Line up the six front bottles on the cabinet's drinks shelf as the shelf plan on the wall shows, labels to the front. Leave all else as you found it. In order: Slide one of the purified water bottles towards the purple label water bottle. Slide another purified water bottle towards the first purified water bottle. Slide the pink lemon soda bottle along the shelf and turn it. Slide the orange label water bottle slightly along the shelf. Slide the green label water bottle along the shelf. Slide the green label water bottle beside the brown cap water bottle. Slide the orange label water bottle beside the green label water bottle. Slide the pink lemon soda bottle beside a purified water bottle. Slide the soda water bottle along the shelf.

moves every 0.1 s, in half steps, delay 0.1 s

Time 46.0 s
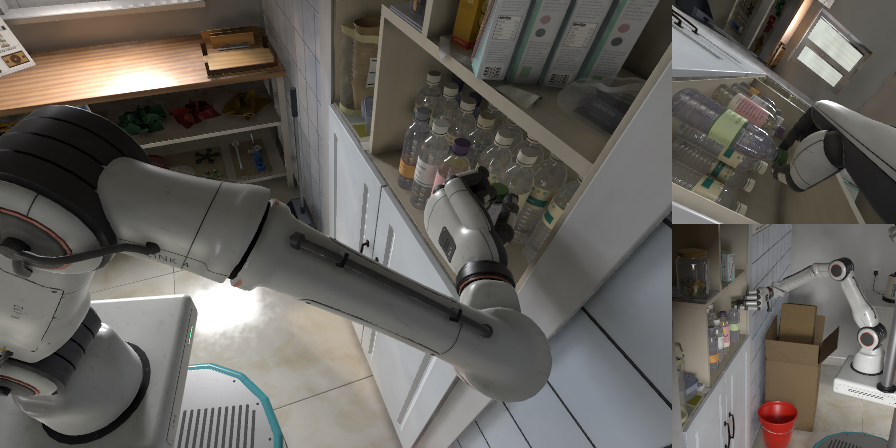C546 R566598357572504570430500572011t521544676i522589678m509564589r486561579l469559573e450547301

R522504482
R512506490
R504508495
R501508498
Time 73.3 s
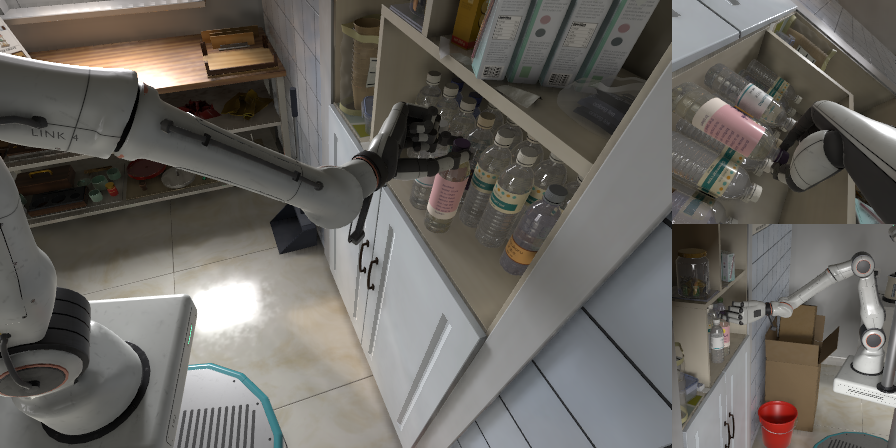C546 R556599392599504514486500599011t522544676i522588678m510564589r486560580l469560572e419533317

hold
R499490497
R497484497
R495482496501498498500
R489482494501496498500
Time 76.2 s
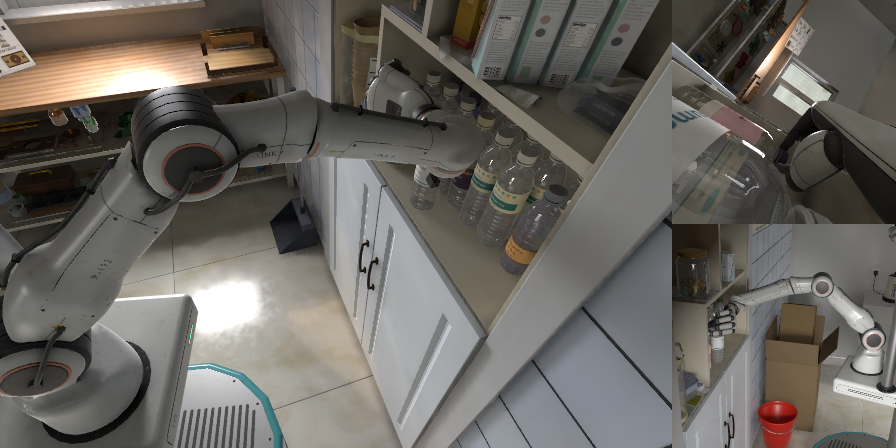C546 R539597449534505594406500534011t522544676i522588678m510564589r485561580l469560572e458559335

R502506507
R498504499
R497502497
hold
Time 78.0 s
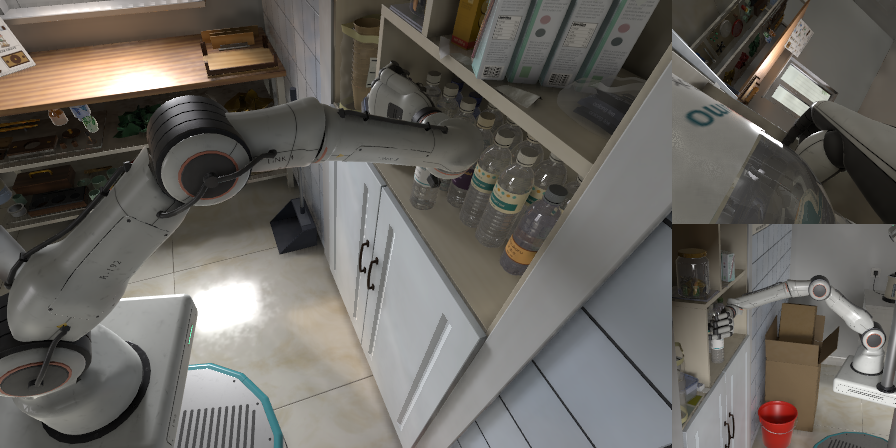C546 R540599451533504594406500533022t521536676i522598679m509563600r486557589l469556580e460562337

Rt500498500i500500499m500500503r500500503l501500502
R491498479500502500500t500493500i500506499m500500503r500500502l501500502
R483498455500504500500t500493500
R473496428500508500500r500500501l501499502
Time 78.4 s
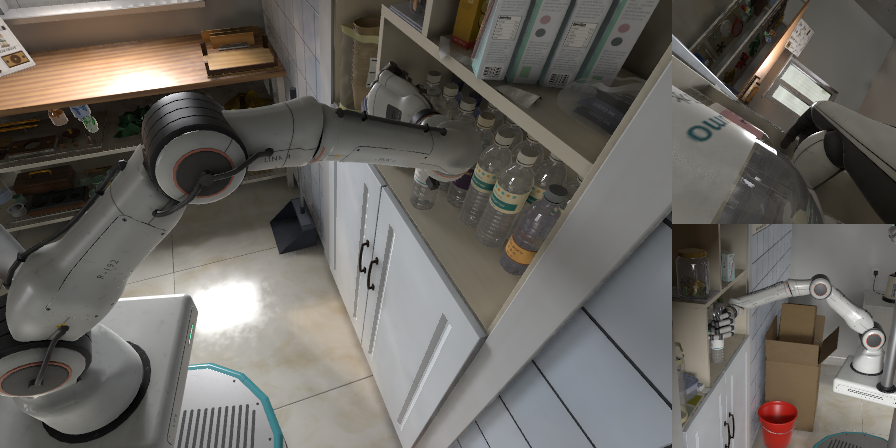C546 R539600449534504594406500534028t521532677i522601678m509562605r486557593l470556583e459561337

R470498410500512500500m500500501
R472500398500512500500
R479502396500510500500
R494502397499510502500
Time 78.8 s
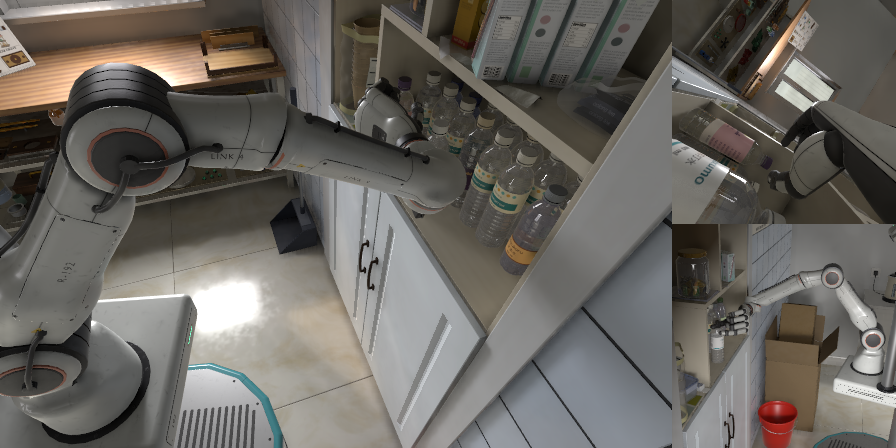C546 R533600426544503590410500544032t521529676i522604678m509562606r486557594l470555585e447547324

R508500398497510501500
R527500405498510499500
R546500417500510500500
R551502438499508502500
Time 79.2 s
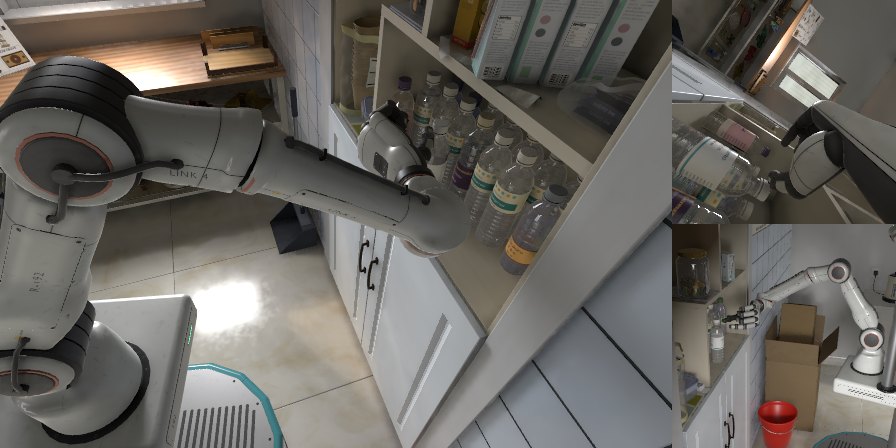C546 R537600407550503587413500550032t521529676i522604678m509562606r486557594l470555585e445544318

R546500457
R527498478500502500500
hold
hold
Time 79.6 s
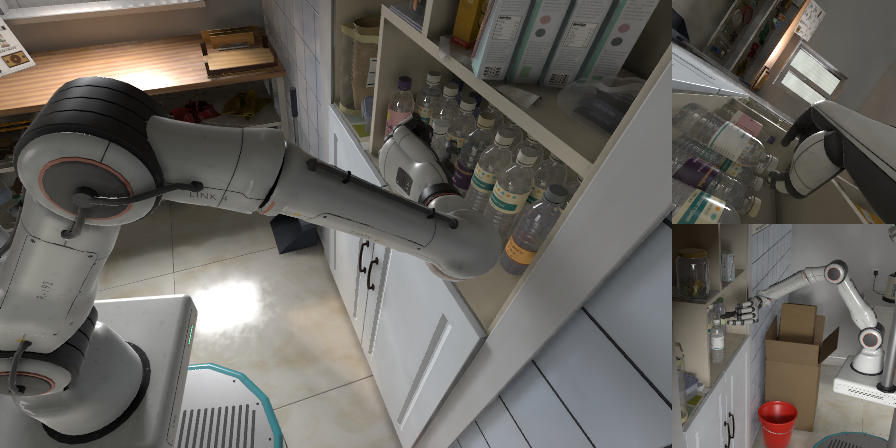C546 R546601400552504585415499552032t521529676i522604678m509562606r486557594l470555585e449547315

hold
R499498497
hold
R503498503t500505500i499497500
R510498519
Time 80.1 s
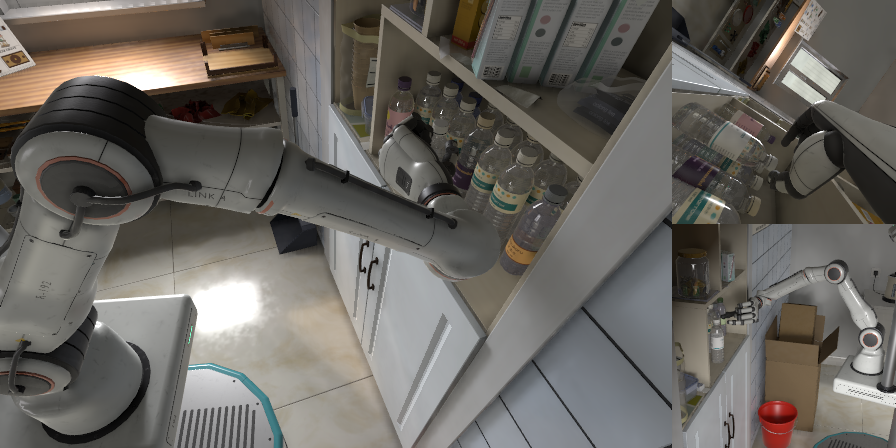C546 R546601400552504585415499552032t521529676i522604678m509562606r486557594l470555585e449546315

R518498532t500505500i500497500
R520500537t500504500i500496500
R519498530501502498500t500503500
R513498522t500503500i500496500
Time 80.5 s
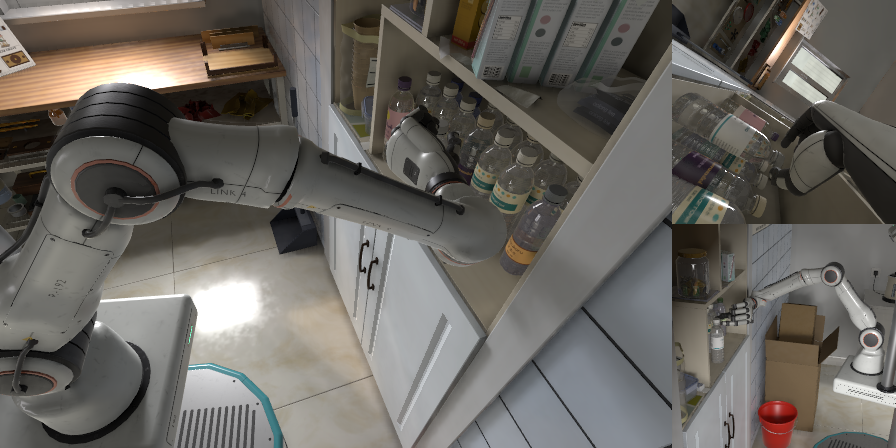C546 R550601407552504585415500552024t521536676i521600678m509562606r486557594l470555585e452549317

R505496510t500504500i500496500
Ri500496500
R499498497t500504500i500496500
Rt500504500i500496500
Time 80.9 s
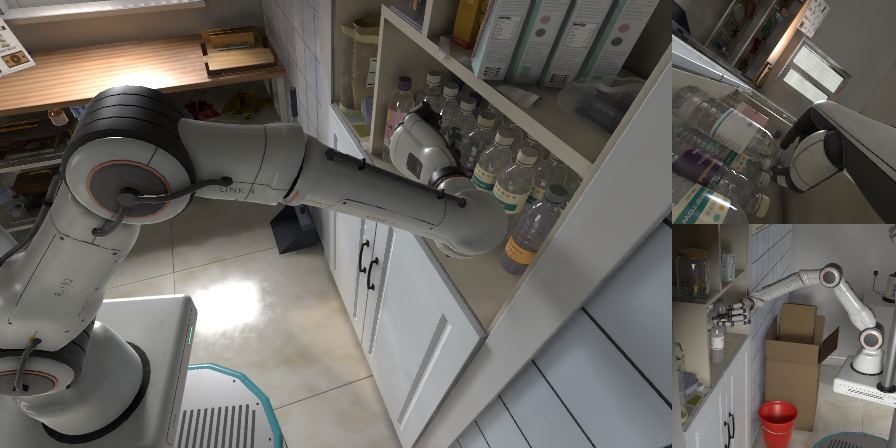C546 R552601409553503585415500553018t522540677i522596678m509562606r486557594l470555585e454550319

Rt500504500i500496500
Rt500504500i500496500
Rt500504500i500496500
Rt500505498i500494498m500500499r500500499l500500499
Rt501514496i502486496m500500496r500500496l500501497
Rt502523492i503477492m500499495l501500496
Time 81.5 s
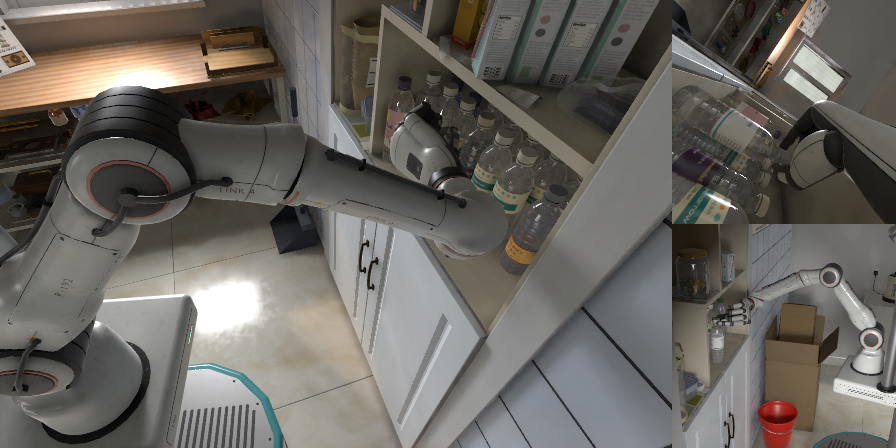C546 R552601409553503585415500553011t522544676i522591678m509562605r486557593l470555584e454550319

Rm500500495r500500496l501501496
Rt502523493i504477493m500500495r500500496l501501496
Rm500500496r500500496
R497494497m500500496r500501496l500501497
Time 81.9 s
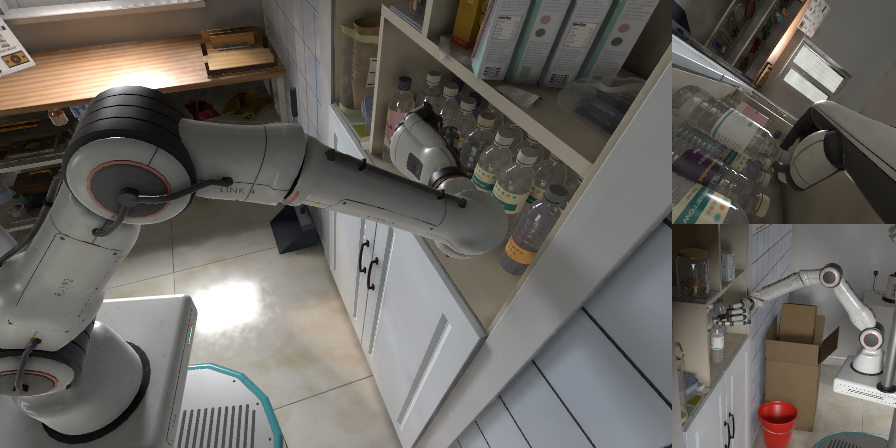C546 R552601409553503585415500553009t522545676i522590678m509562598r486557588l470557579e454550319

R497488497m500500496r500501496l500501497
R498482499m500500496r500501496l500501497
R497480503500500500500m500500496r499501496l500501497
R495484509
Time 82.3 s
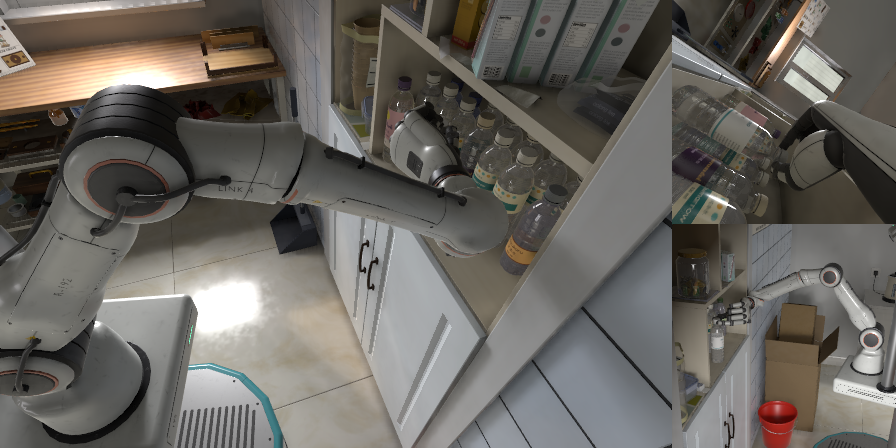C546 R552599409553504585415500553009t523545676i523590678m509562593r486558583l470558575e453550319

R491488518m500501497r499502498l500501498
R489492528
R488494538
R488496544m500501499r500502499
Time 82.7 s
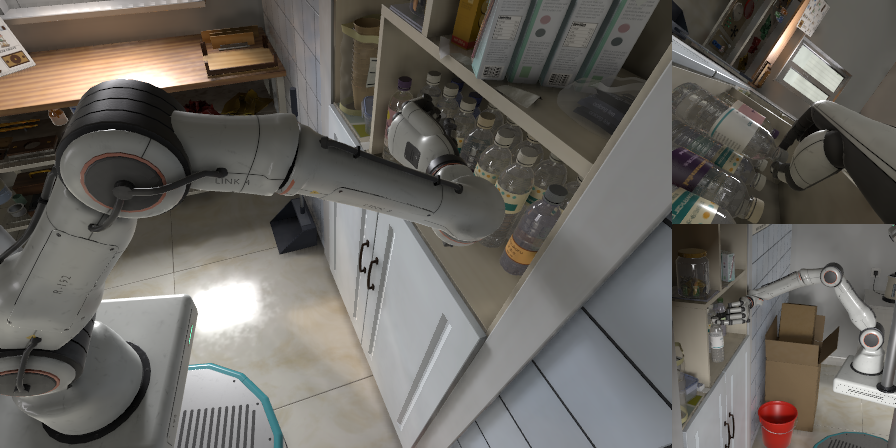C546 R550598415553504585415500553010t523545676i523590678m509563590r485560580l469559572e452549321

R485494552
R485494552
R486496550
R486498544
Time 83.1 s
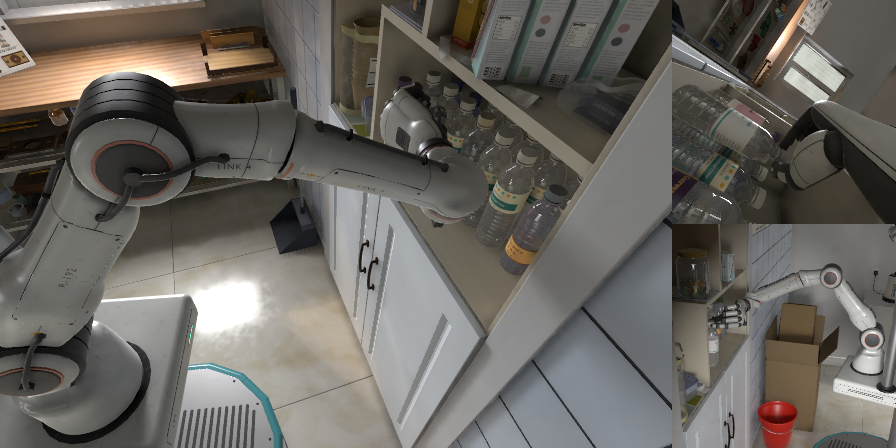C546 R548598427553504585415500553010t523545676i523590678m509564589r486561580l469559572e451550326

R489498534
R493500525
R494504515
R495506507
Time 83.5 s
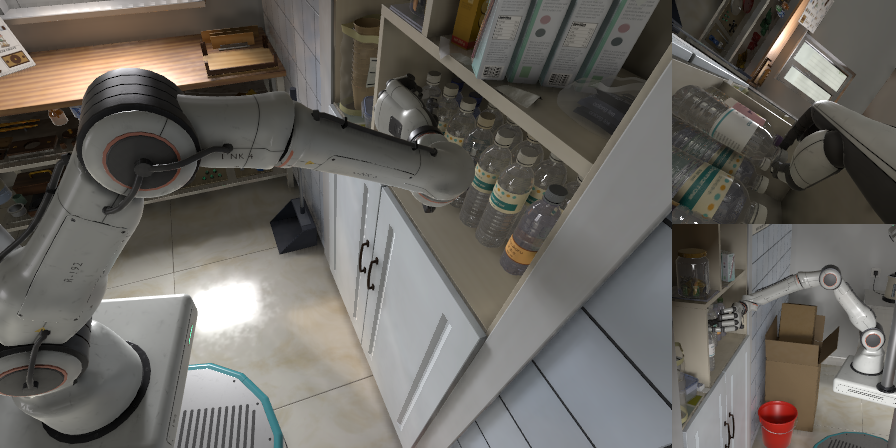C546 R546598434553504585415500553010t523545676i523590678m509564589r486561580l469559572e451551328

R497506501
R498506499
hold
hold
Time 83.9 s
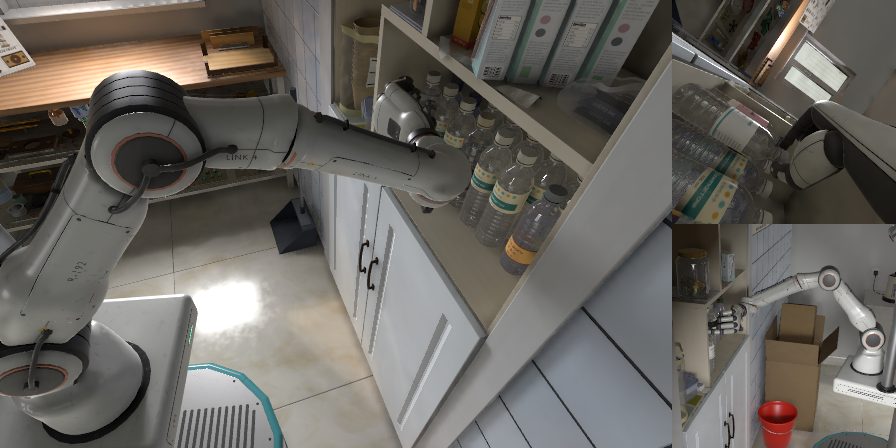C546 R546600435553503585415500553010t523545676i523590678m509564589r486561580l469559572e452551329

hold
R497500497t500514496i501486496
Rt500502499i500498499
Rt500499500i500501500
R499498497t501498500i501501500
Rt501498500i501501500
Rt501498500i501502500
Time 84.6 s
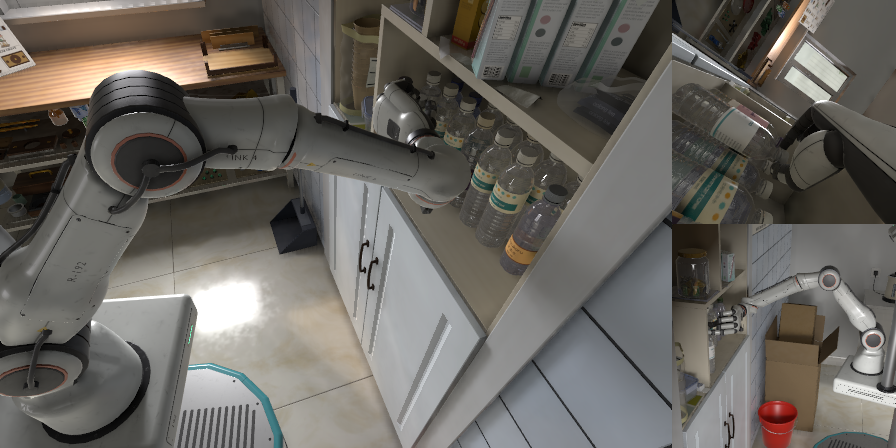C546 R546601435553503585415500553014t523543676i523593678m509564589r486561580l469559572e452551329

Rt500494500i500505500m500499505r500498503l501498503
Rt499494500i499505500m500499508r500496505l500498505
Ri498504500m500499508r500497509l501496506
Ri499500500m499500509r500499506l501498507
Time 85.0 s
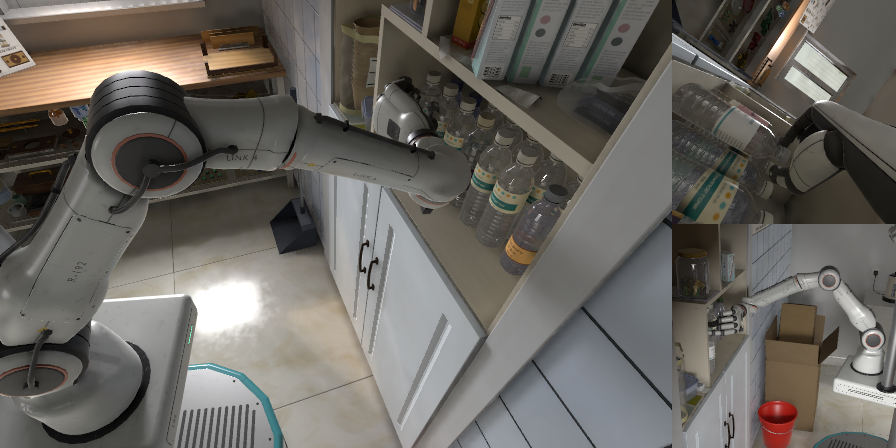C546 R546601435553504585415500553022t522537676i522599678m509563596r486557586l469556577e452551329

Ri499498500m500500503r500500503
Rt499500500m500500503r500500503l500501504
Rm500499505r500500503l501500503
Rr500500503
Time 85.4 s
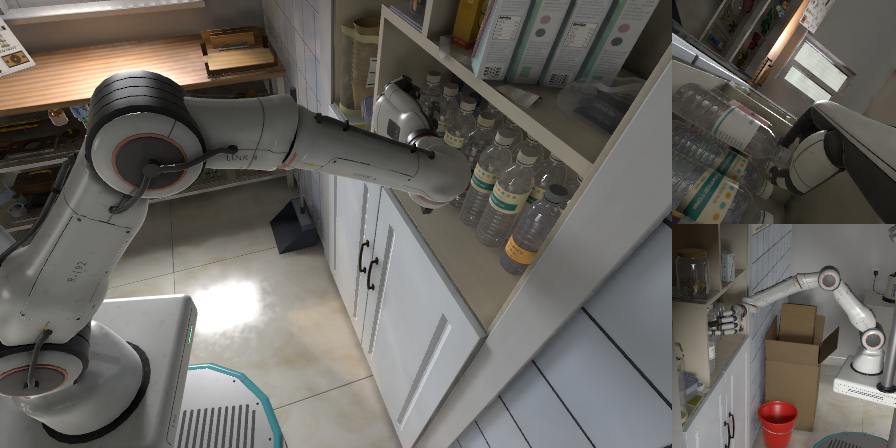C546 R546601435553504585415500553022t522536676i521597678m509562601r486557590l469556583e452551329

Rr500500503
hold
R497496497t500497501i500502500
R487496484t500492501i500507500
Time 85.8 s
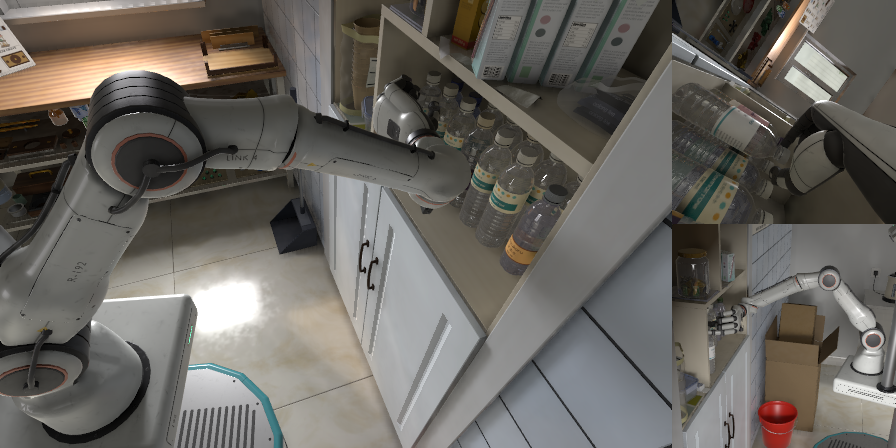C546 R546601435553504585415500553021t521536676i521597678m509561605r486557593l470555584e452551329

R473498471t500487500i500512500
R457496456t500484500i500516500
R446498450t500483500i500517500
R440496454t500488500i500512500
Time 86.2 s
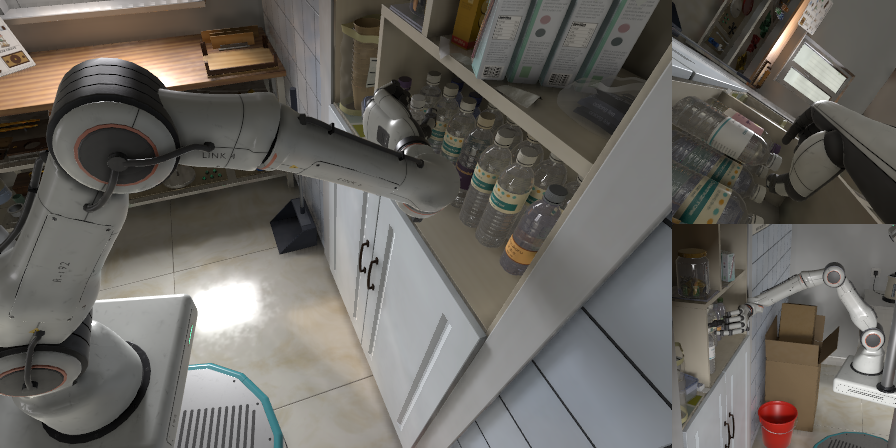C546 R539601428553503585415500553045t521520677i521613678m509561605r486557594l470555584e448547326

R439498462
R427498466
R410498466
R409496468
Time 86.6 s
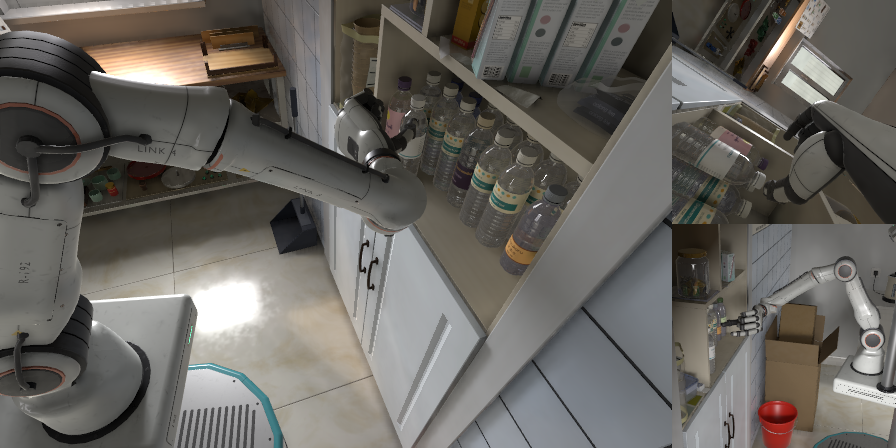C546 R522601419553503585415500553059t521511677i521622678m509561605r486557594l470555584e433538319

R420498474
R454498485
R483498494
hold
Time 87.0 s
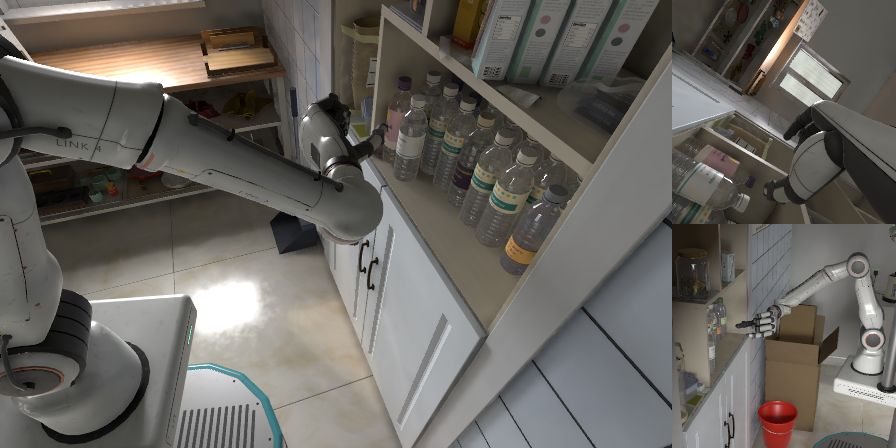C546 R510600416554503584416500554059t521511677i521622678m509561605r486557594l470555584e424534317

hold
hold
hold
hold
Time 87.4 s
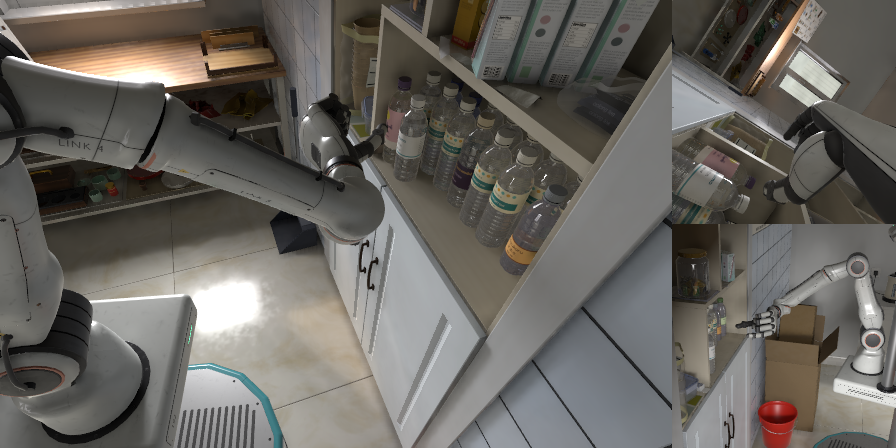C546 R510601416553503585415500553059t521511677i521622678m509561605r486557594l470555584e424534317

hold
hold
hold
hold
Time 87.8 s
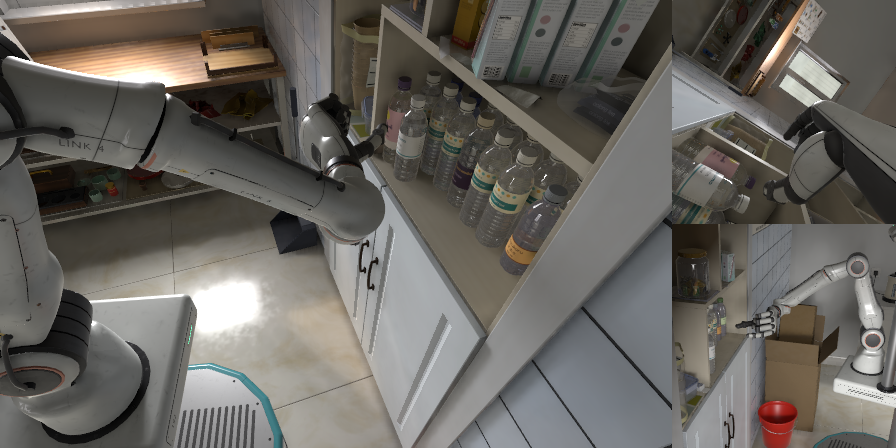C546 R511601416553503585415500553059t521511677i521622678m509561605r486557594l470555584e424534317

hold
hold
hold
hold
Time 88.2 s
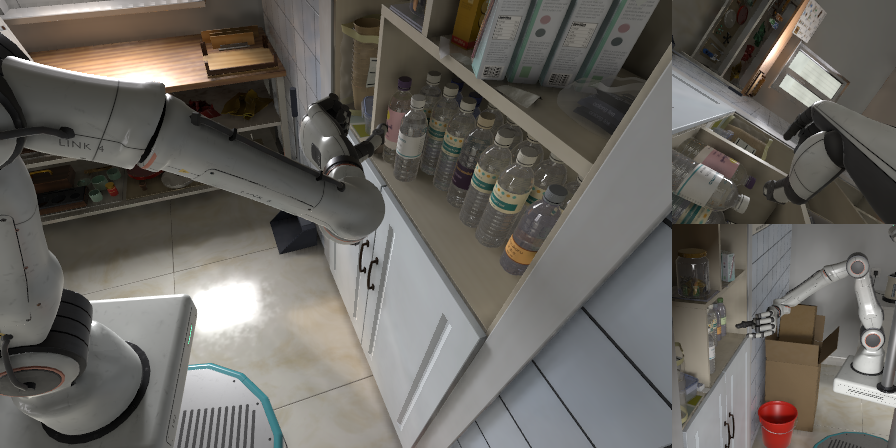C546 R511600416553503585415500553059t521511677i521622678m509561605r486557594l470555584e424534317

done
